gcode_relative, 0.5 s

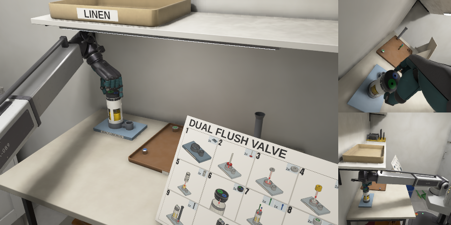R 712 395 164, 1 0 -100, 36 -93 0, 37, tips 13 7 122, 16 85 123, 7 32 71, -8 28 66, -17 31 57. Base. Camera 119 -657 661, 57 69 -44, 76 -65 -1

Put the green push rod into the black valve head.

G91 G1 X-0.1 Y0.1 Z5.0 A-0.1 B0.0 C8.9 S41.8
M100 (thumb) 0.8 2.4 0.3
M100 (index) -1.0 -0.7 -0.2
M100 (middle) -1.2 3.2 11.9
M100 (ring) -0.3 2.0 6.2
M100 (little) -0.2 -0.3 9.3
